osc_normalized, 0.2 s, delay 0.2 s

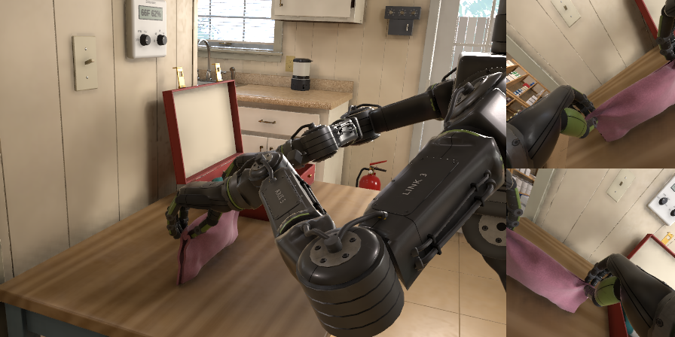R 513 -6 106, 39 7 -92, 92 5 39, 4, tips 16 42 122, 21 60 125, 4 61 125, -13 56 122, -27 58 109. L 512 199 104, 38 -7 -92, -92 6 -39, 5, tips 17 -41 122, 21 -62 125, 4 -61 125, -13 -55 122, -27 -58 109. Base. Camera 106 920 461, 35 -89 -27, -92 -38 4

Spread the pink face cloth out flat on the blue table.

[-0.078, 0.000, -0.073, 0.001, -0.064, 0.000, 1.00, 0.000, 0.000, 0.000, 0.000, 0.000, 0.000, 0.000, 0.000, 0.000, 0.000, 0.000, 0.000, 0.000, 0.000, 0.000, -0.079, 0.000, -0.075, -0.004, -0.062, 0.000, 0.99, 0.000, 0.000, 0.000, 0.000, 0.000, 0.000, 0.000, 0.000, 0.000, 0.000, 0.000, 0.000, 0.000, 0.000, 0.000, 0.000, 0.000, 0.000]
